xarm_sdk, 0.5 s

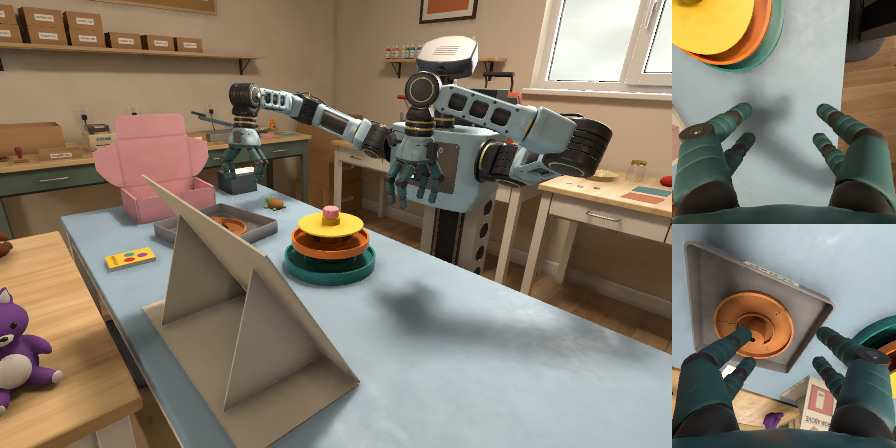R 545 -322 163, 16 11 -98, -56 83 0, 65, tips 19 -41 131, 19 41 131, -19 41 131, -19 -41 131. L 419 169 194, 1 0 -100, -98 18 -1, 65, tips 18 41 131, 19 -40 131, -19 -41 131, -19 41 131. Base. Camera 1081 628 438, -64 -67 -37, -73 68 2
right.set_servo_cartesian([544.8, -322.0, 163.2, 180.0, 11.2, -146.0])
right.set_gripper_position(497)
right.move_thumb(18.5, -40.6, 131.2)
right.move_index(18.6, 40.9, 131.1)
right.move_middle(-18.6, 40.5, 131.1)
right.move_ring(-18.6, -40.5, 131.1)
left.set_servo_cartesian([419.3, 169.4, 194.2, -179.3, 0.0, -100.4])
left.set_gripper_position(495)
left.move_thumb(18.2, 40.8, 131.0)
left.move_index(18.6, -40.4, 131.4)
left.move_middle(-18.6, -40.9, 131.2)
left.move_ring(-18.6, 41.3, 131.1)
base.move(0.0, 0.0, 0.0)

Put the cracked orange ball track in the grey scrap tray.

right.set_servo_cartesian([545.2, -321.8, 163.1, 180.0, 11.2, -146.0])
right.set_gripper_position(501)
right.move_thumb(18.5, -40.8, 131.2)
right.move_index(18.6, 40.7, 131.0)
right.move_middle(-18.6, 40.6, 131.1)
right.move_ring(-18.6, -40.9, 131.1)
left.set_servo_cartesian([405.3, 194.1, 201.2, -179.9, 0.3, -100.3])
left.set_gripper_position(497)
left.move_thumb(18.2, 40.7, 131.7)
left.move_index(18.6, -40.8, 131.4)
left.move_middle(-18.6, -41.6, 131.2)
left.move_ring(-18.6, 40.6, 131.9)
base.move(-0.1, 0.1, 0.0)
